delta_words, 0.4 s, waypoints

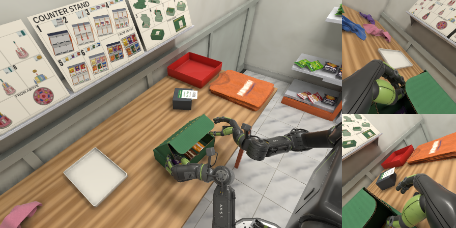R 160 687 610, -85 36 39, 41 -1 91, 64, tips 15 6 125, 24 85 126, 7 85 126, -10 40 65, -21 39 59. L -40 687 452, -46 33 82, 87 0 49, 0, tips 16 -39 124, 25 -52 125, 5 -52 124, -10 -43 56, -22 -42 51. Base. Camera 816, -4 70 72, 100 6 0

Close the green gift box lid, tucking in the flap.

R right 52 up 19 away 17 tipaway 2 ccw 8 tipright 4 open 14t500494500i500509499m500508500r500500500l500500500 L down 3 tipnear 1 open 1t496474488i497510496m500505498r500500500l500500500 B500500500
